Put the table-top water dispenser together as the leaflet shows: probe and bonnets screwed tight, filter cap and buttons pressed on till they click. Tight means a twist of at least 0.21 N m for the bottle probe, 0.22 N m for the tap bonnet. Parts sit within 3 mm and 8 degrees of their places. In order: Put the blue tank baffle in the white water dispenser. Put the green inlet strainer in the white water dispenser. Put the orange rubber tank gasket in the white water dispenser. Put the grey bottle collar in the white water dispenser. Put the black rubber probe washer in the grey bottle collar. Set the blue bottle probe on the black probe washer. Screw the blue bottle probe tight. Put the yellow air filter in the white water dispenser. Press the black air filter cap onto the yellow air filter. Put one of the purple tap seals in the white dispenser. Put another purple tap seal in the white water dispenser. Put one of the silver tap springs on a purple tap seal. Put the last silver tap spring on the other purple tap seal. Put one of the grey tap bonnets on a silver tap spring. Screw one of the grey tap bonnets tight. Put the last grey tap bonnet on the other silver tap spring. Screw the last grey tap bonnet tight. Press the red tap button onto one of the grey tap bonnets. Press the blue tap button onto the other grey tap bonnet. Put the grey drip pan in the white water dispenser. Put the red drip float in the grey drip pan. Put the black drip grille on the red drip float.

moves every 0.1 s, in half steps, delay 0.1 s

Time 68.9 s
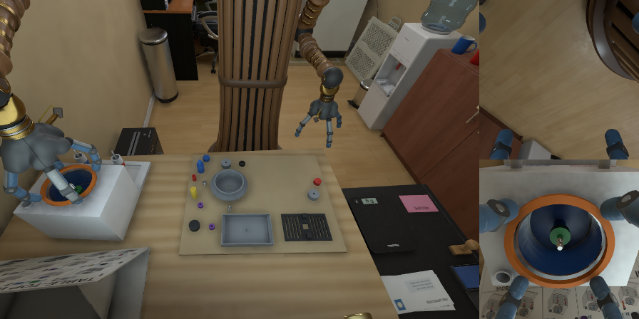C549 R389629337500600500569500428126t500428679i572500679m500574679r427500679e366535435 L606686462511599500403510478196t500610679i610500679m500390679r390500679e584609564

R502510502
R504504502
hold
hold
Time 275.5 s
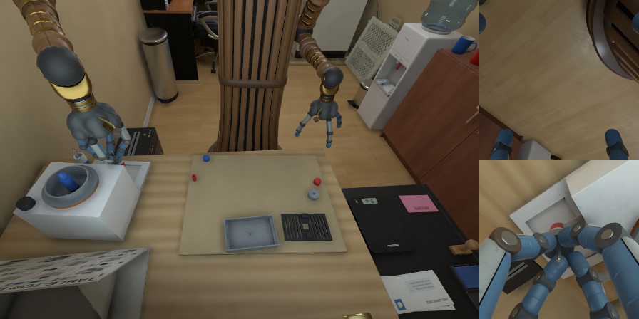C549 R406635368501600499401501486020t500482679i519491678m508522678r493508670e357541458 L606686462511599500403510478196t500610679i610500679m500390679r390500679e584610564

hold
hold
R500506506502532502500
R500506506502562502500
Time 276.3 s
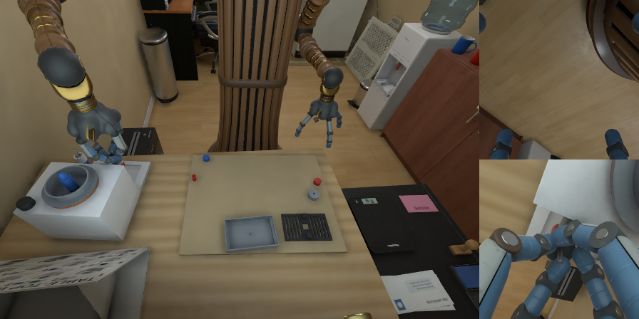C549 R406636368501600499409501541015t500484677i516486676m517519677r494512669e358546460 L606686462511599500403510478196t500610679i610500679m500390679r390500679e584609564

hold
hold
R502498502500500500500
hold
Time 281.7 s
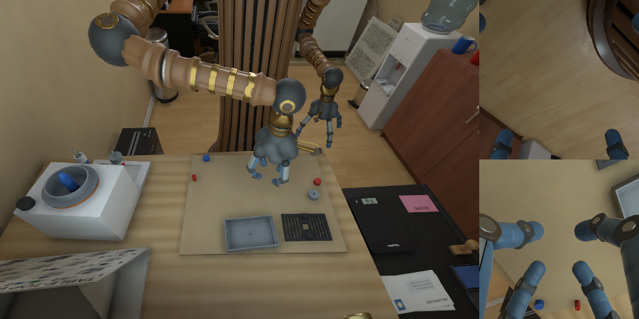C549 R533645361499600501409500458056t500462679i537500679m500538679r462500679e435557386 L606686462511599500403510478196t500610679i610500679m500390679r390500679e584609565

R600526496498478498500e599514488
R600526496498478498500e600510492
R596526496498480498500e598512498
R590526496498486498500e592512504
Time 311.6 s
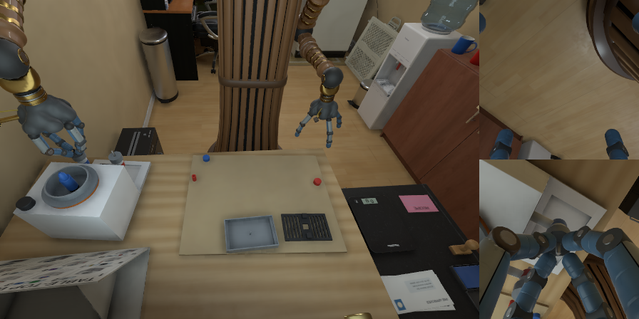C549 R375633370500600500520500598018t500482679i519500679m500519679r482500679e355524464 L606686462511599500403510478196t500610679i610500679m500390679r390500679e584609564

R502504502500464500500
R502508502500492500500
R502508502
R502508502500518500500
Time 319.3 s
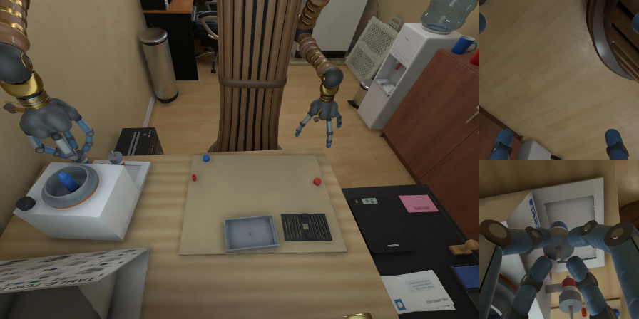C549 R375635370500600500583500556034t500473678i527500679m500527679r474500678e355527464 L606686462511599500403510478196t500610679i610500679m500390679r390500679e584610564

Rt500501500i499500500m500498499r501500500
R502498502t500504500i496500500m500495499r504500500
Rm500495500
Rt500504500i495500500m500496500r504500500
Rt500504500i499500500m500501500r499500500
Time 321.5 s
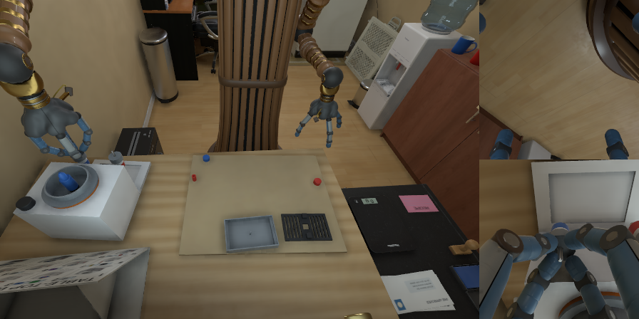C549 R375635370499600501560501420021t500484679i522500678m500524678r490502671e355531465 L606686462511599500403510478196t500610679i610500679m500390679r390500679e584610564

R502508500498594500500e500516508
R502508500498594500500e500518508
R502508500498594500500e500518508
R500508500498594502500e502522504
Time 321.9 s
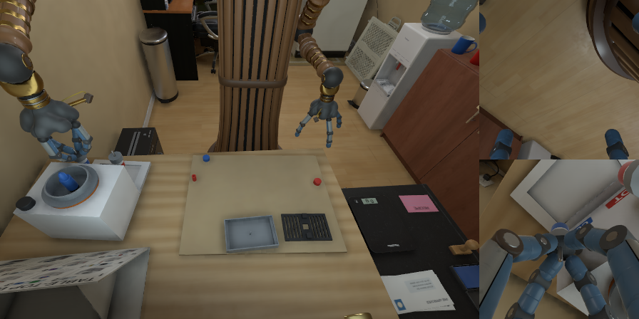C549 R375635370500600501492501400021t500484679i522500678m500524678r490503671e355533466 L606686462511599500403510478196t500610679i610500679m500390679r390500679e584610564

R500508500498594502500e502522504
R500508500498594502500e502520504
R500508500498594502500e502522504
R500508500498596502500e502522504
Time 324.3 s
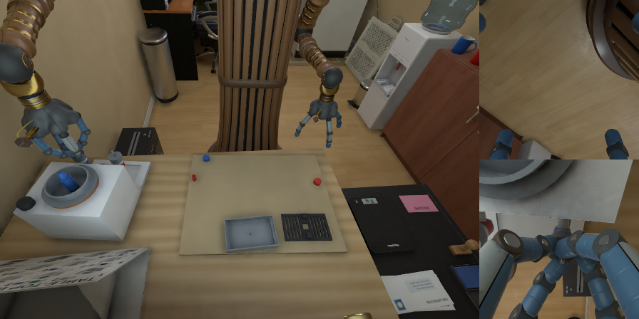C549 R376636369502600497425503566014t500486678i509498672m519520676r492509670e356547471 L605686462511599500403510478196t500610679i610500679m500390679r390500679e584610564

hold
hold
hold
Rm484477486r510494494
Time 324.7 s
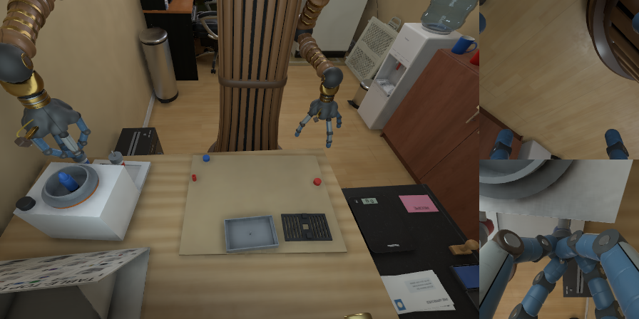C549 R376636369503600497425504566014t500486678i509498672m519520676r492509670e356547472 L605686462511599500403510478196t500610679i610500679m500390679r390500679e584610564

Rt500514491i491502494m484479488r507493496
Rt500503496i502502500m484489495r497493502
Rt500491500i514502506m484502501r485493508
Rt500487501i517502507m485507503r482493509
Rt500486502m484508503r483495507
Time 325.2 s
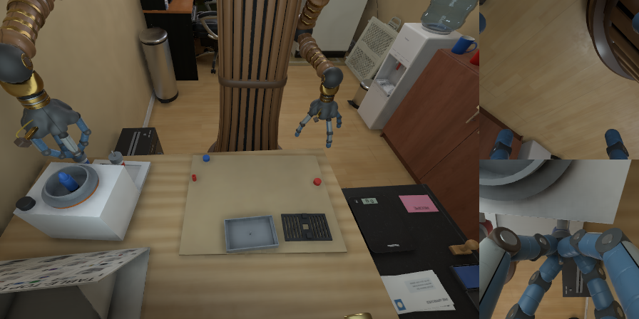C549 R376636368502600497425504566019t500483676i515499674m516521676r484504674e356547471 L605686462511599500403510478196t500610679i610500679m500390679r390500679e584610564

R508498504t500493502i509500503m484507503r490496504
Rt500499501m488502500r492497503
Rm489502500r499499500
R500492504504504502500m492501500
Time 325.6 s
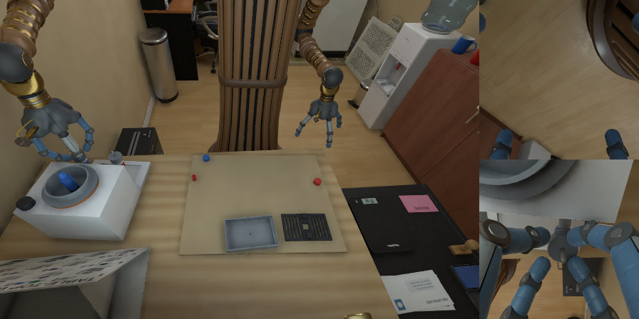C549 R377635369502600497425503566036t500473679i527500679m499528679r471499680e356546471 L606686462511599500403510478196t500610679i610500679m500390679r390500679e584610564

R496476506506504504500r502500500
R496460506i499500500m503499501r502500500
R500450506m506498500
R502458504e496478502
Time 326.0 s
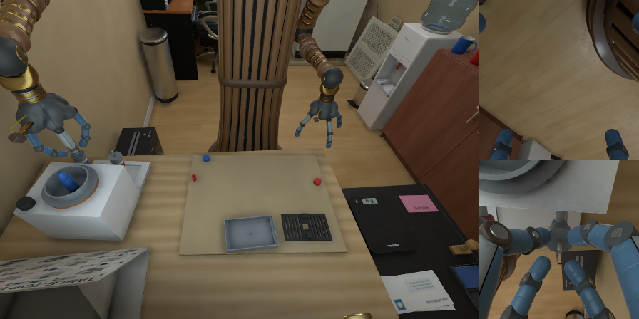C549 R375629369500600500426500568036t500473679i527500679m495529679r473500679e355543470 L606686462511599500403510478196t500610679i610500679m500390679r390500679e584610564

Re498486498
Rm501499500
Rm501499500
R502498502
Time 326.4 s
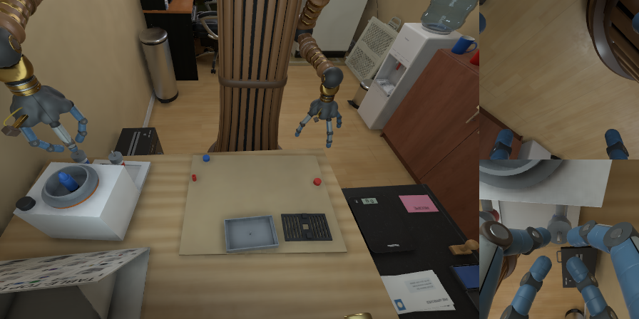C549 R375626370500600500426500568034t500473679i526500679m499527679r473500679e355540470 L606686462511599500403510478196t500610679i610500679m500390679r390500679e584610564

R514490503
R530482503
R556482502500496500500t500496500i504500500m500504500r496500500
R580488503500490500500e503494480
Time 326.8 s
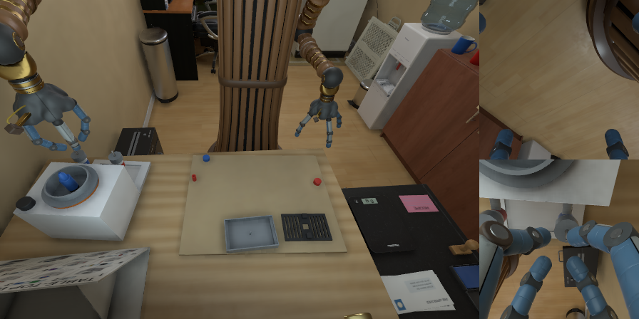C549 R380624370500600500426500567034t500473679i526500679m500527679r473500679e355540470 L606686462511599500403510478196t500610679i610500679m500390679r390500679e584610564

R596496504500484500500e505498472
R604500504500478500500e507502466
R608504504500474500500
R608504504500474500500
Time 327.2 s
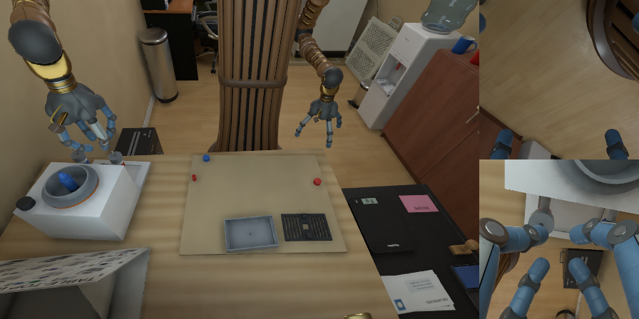C549 R401623370500600500417500556042t500469679i530500679m500531679r470500679e356540464 L606686462511599500403510478196t500610679i610500679m500390679r390500679e584610564

R608506504500474500500e516512449
R606508504500474500500e520506441
R608508504500476498500e524510439
R608510504500476498500e529516437
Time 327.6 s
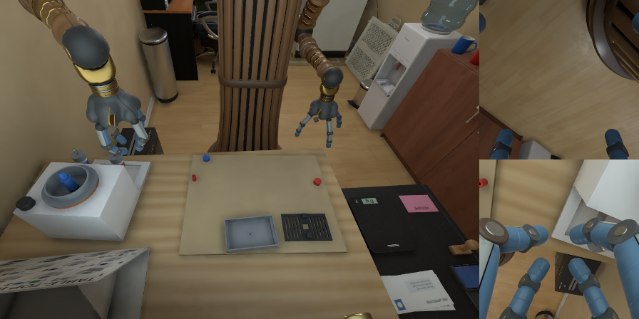C549 R425625370499600500408499538042t500469679i530500679m500531679r470500679e359542452 L606686462511599500403510478196t500610679i610500679m500390679r390500679e584610564

R606512504500474498500e533520435
R606512504500474498500e537516431
R608510504500474500500e543514426
R608510504500474500500e549514424
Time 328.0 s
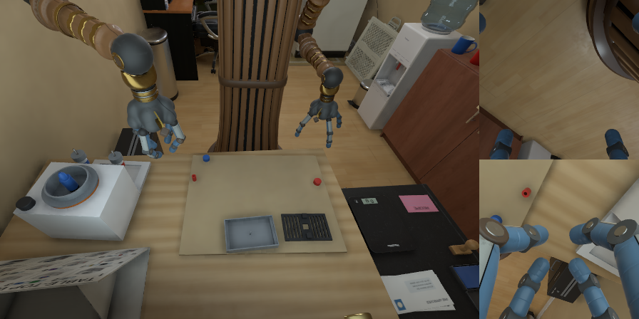C549 R448628371500600500402500520042t500469679i530500679m500531679r470500679e367545437 L606686462511599500403510478196t500610679i610500679m500390679r390500679e584610564

R608514504500476498500e553518428
R606514504500476498500e559520428
R606514504500474500500e563520428
R606514504498474500500e569520431
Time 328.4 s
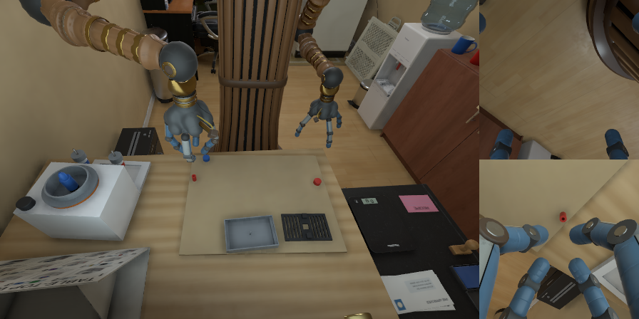C549 R472632371500600500400500500042t500469679i530500679m500531679r470500679e379548420 L606686462511599500403510478196t500610679i610500679m500390679r390500679e584610564

R606514504498474498500e573518435
R606516506500474498500e579514435
R606516504500476500500e583514437
R606516504498476498500e586516443
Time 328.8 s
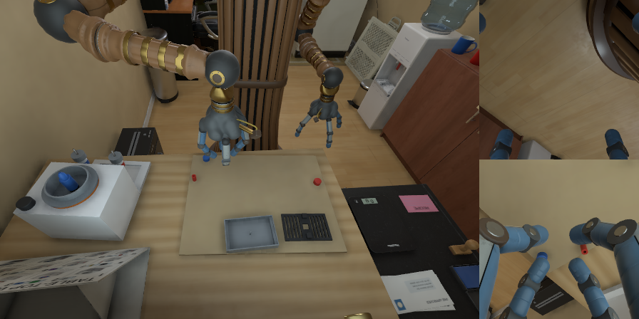C549 R496636372499600500402499480042t500469679i530500679m500531679r470500679e395552405 L606686462511599500403510478196t500610679i610500679m500390679r390500679e584610564

R606516504498474498500e588514450
R606516504500474498500e592514454
R606518504500474498500e594514458
R604520504498474498500e596510462
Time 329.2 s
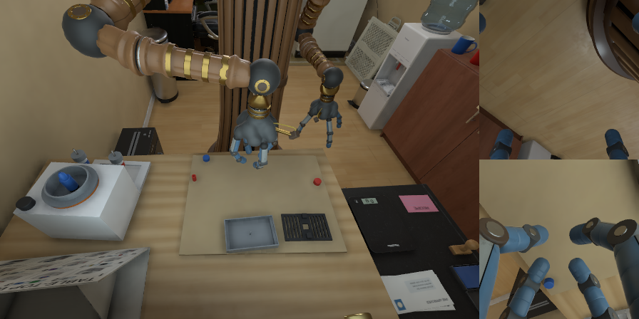C549 R519640372500600501408500461042t500469679i530500679m500531679r470500679e416555392 L606686462511599500403510478196t500610679i610500679m500390679r390500679e584609564

R602520504498476500500e597510468
R602520504498476500500e599512474
R604522504498474498500e599512480
R602522504498474498500e599512486
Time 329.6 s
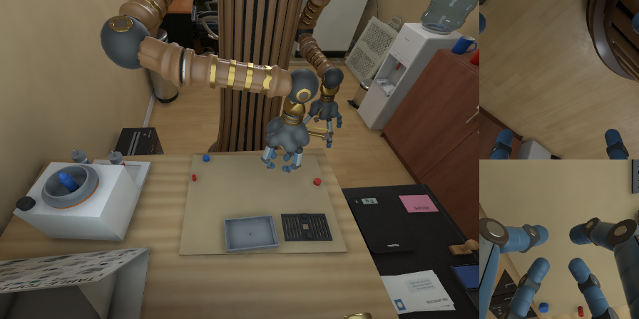C549 R543645373499600500417499444042t500469679i530500679m500531679r470500679e439557385 L606686462511599500403510478196t500610679i610500679m500390679r390500679e584609565

R602522504498474498500e600508490
R602524504498476498500e600508496
R596528504498480498500e596512502
R590530504498486498500e590514508
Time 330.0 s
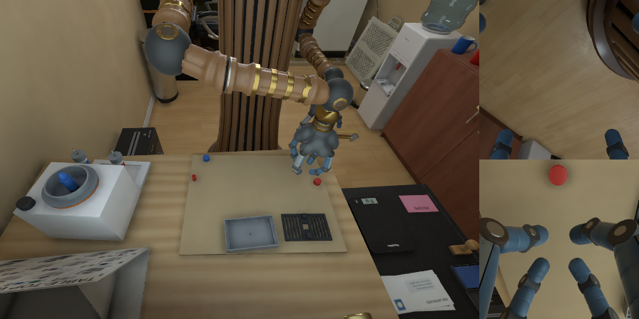C549 R566651374499600500429499429042t500469679i530500679m500531679r470500679e462559382 L606686462511599500403510478196t500610679i610500679m500390679r390500679e584609565

R572530503e572516511
R548528502e550516512
R524520501e526514509
R506506498e506504502
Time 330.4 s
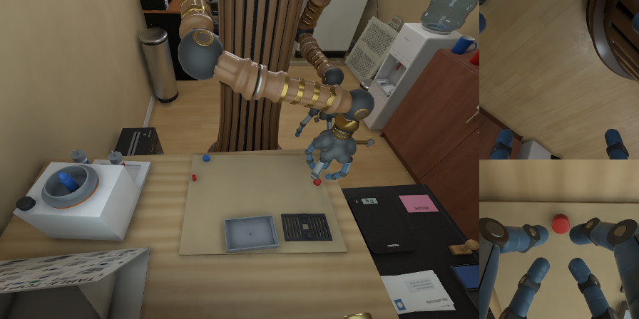C549 R580658374499600500433499426042t500469679i530500679m500531679r470500679e480562384 L606686462510599500403510478196t500610679i610500679m500390679r390500679e584609565

R498500500
R496498500500500498500
R498498502
hold
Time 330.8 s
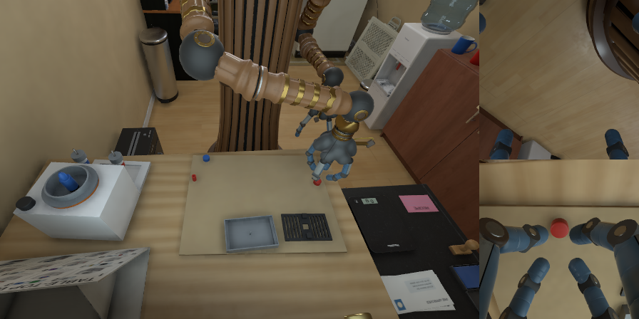C549 R581658374500600500433500426042t500469679i530500679m500531679r470500679e480563385 L606686462510599500403510478196t500610679i610500679m500390679r390500679e584610565

hold
hold
R494498500
hold
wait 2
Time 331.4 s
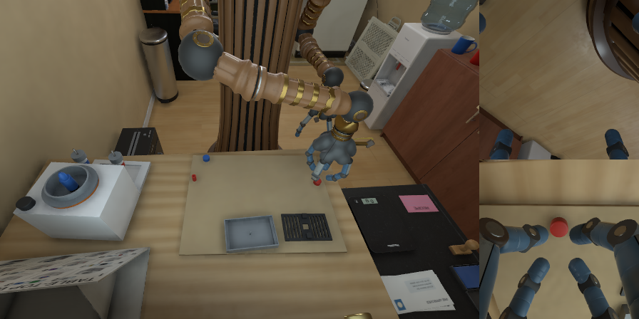C549 R580658373500600500432500426042t500469679i530500679m500531679r470500679e480563385 L606686462510599500403510478196t500610679i610500679m500390679r390500679e584610565

R502512502
R504528502
R504542502
R502546502e514520511
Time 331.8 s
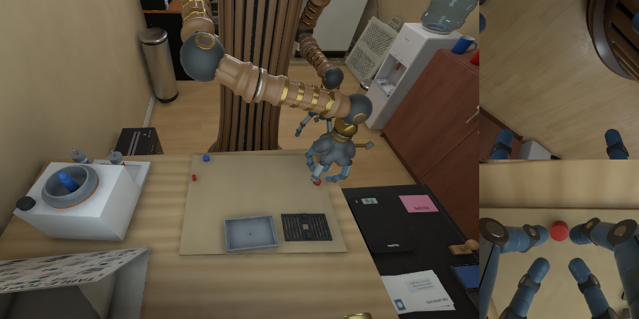C549 R581661374500600500433500426042t500469679i530500679m500531679r470500679e481565386 L606686462510599500403510478196t500610679i610500679m500390679r390500679e584610565

R500540502e512514508
R500530502
R498516502
hold
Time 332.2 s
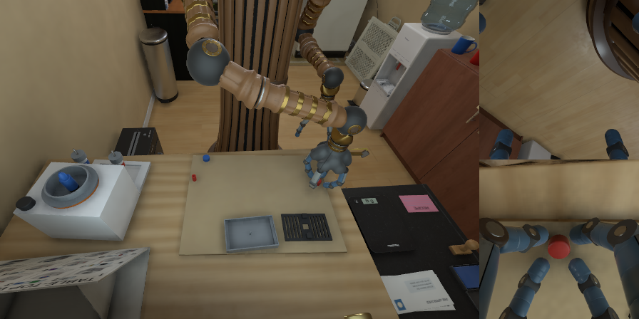C549 R582671374500600500432500426042t500469679i530500679m500531679r470500679e484569388 L606686462510599500403510478196t500610679i610500679m500390679r390500679e584609565

hold
Rt500503500i497500500m500497500r503500500
Rt500506500i495500500m500495500r506500500
Ri495500500m500494500
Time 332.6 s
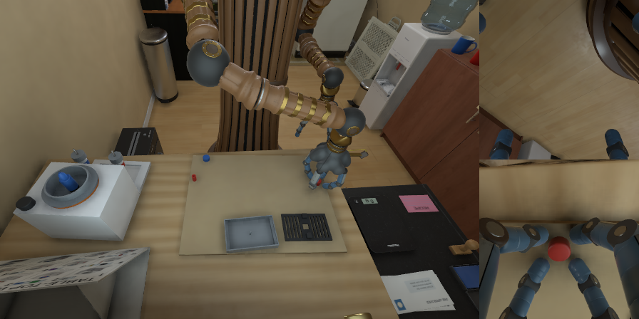C549 R582671374500600500433500426041t500470679i530500679m500531679r470500679e483569388 L606686462510599500403510478196t500610679i610500679m500390679r390500679e584609565

Rt500506500i494500500m500494500r506500500
Rt500506500i494500500m500494500r506500500
Rt500506500i494500500m500494500r506500500
Rt500506499i494500499m500494499r506500499
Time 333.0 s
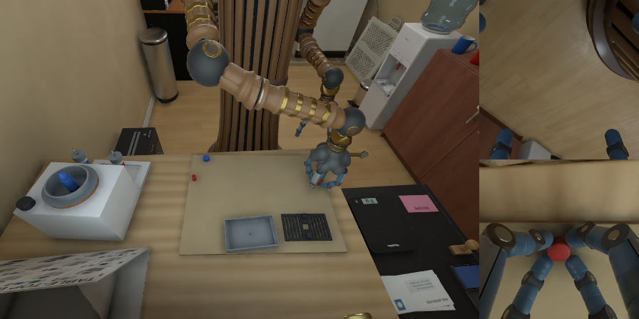C549 R582671374500600500433500426027t500477679i524500679m500524679r477500679e483569388 L606686462510599500403510478196t500610679i610500679m500390679r390500679e584609565

Rt500503498i496500497m500495497r505500497
Rt500507496i489500494m500489494r511500494
Rt500512493i483500490m500482490r518500490
Rt500513492i482500490m500481489r519501489
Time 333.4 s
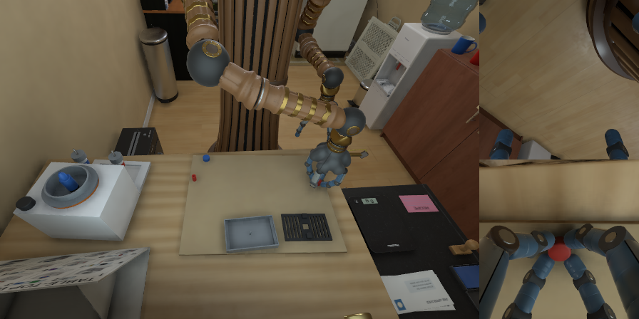C549 R582671374500600500433500426023t500479679i522500679m500522679r479500679e483569388 L606686462510599500403510478196t500610679i610500679m500390679r390500679e584609565

Rt500512493
hold
Rm500482490r518500490
hold
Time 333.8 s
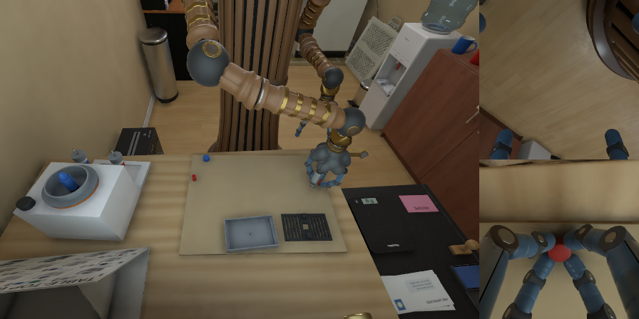C549 R582671374500600500433500426022t500480678i521500678m500521679r479500679e483569388 L606686462510599500403510478196t500610679i610500679m500390679r390500679e584609565

R498494502
R492478502
R482460501500498500500
R456452500500492500500e453474482
R430450499500486500500e427470479
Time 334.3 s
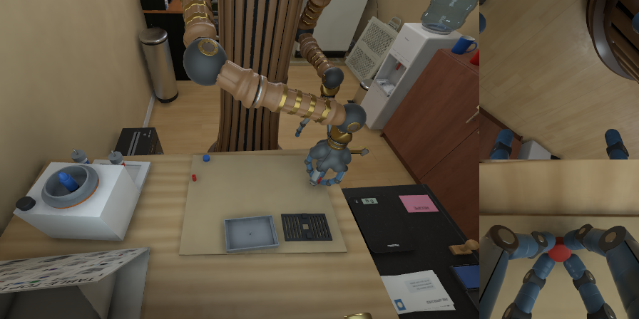C549 R580667373500600500433500426022t500480678i521500678m500521679r479499679e481567387 L606686462510599500403510478196t500610679i610500679m500390679r390500679e584609565

R412450498500480500500e411470482
R402456500502476500500e404470488
R398460500502472502500e402466492
R396464500502472502500e404468498
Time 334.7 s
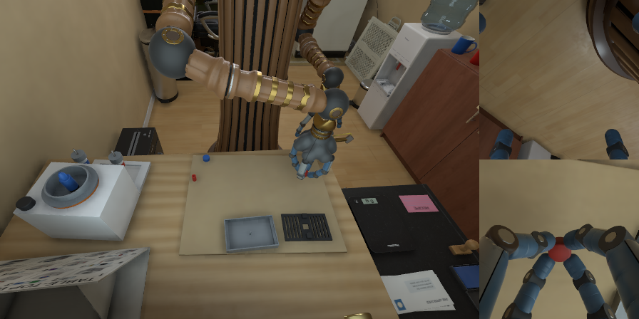C549 R562656373501600499444500417022t500480678i521500678m500521679r479499679e461560383 L606686462510599500403510478196t500610679i610500679m500390679r390500679e584609565

R396466498502472502500e404470504
R396468498502472502500e406466508
R396470498502472502500e405462512
R394472500502472502500e407462518
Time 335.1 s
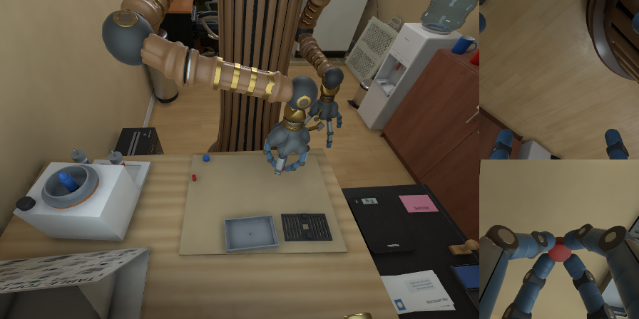C549 R540648372501600499464499407022t500480678i521500678m500521679r480499679e439553383 L606686462510599500403510478196t500610679i610500679m500390679r390500679e584609565

R394472500502472502500e409464524
R394472498502474502500e409464530
R394474498502474502500e411462534
R396476498502472502500e414462539
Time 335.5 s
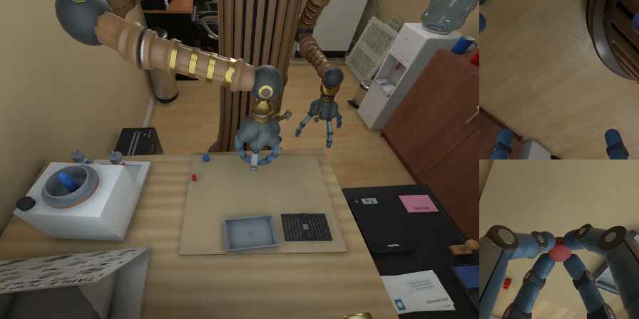C549 R516642372501600499484499401022t500480678i521500678m500521679r480499679e417545389 L606686462510599500403510478196t500610679i610500679m500390679r390500679e584609565

R396476498502472502500r518502490e414460545
R396476498500472500500e420458549
R396476500500472500500e424458553
R396476500502474502500e428458555
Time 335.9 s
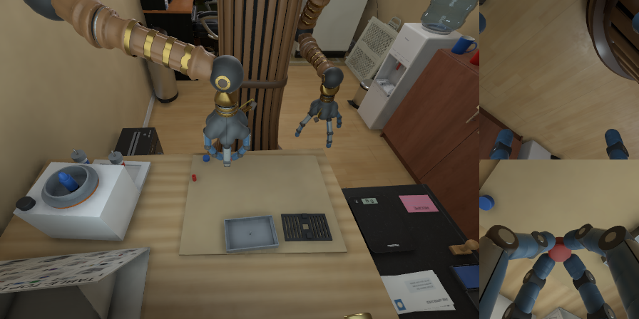C549 R493637371501600499506499400022t500480678i521500678m500522679r480500679e397536399 L606686462510599500403510478196t500610679i610500679m500390679r390500679e584609565

R396478498502474502500e434460557
R398480498500472502500e433462563
R396478500500472502500e439464564
R396480500502474502500e445466566
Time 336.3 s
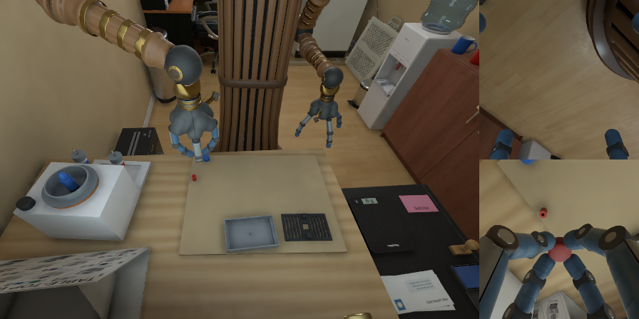C549 R469632370500600499527499404022t500480678i521500678m500522679r480500679e381527413 L606686462510599500403510478196t500610679i610500679m500390679r390500679e584610564

R398480498502474500500e451466566
R398480498500474500500e455466566 Le500498498
R396480498500472502500e457468568
R396482500500472502500e463472567
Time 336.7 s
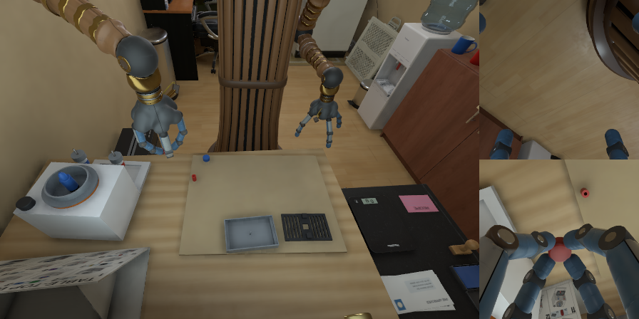C549 R446628370501600500547500412022t500480678i521500678m500522679r480500679e369519429 L606686462511599500403510478196t500610679i610500679m500390679r390500679e584610564

R398486500500474502500e470478561
R398484498500474502500e472480561
R402488498500480502500e478486553
R410492500500488500500e482490547
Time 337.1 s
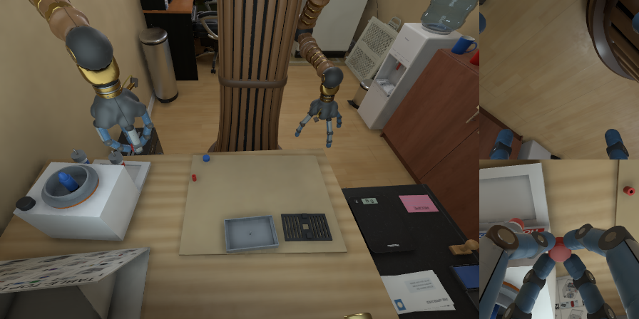C549 R422625369500600500565500424022t500480678i521500678m500522679r480500679e362514444 L606686462511599500403510478196t500610679i610500679m500390679r390500679e584609564

R430496499500494500500
R450500500500498502500
R476502501
hold
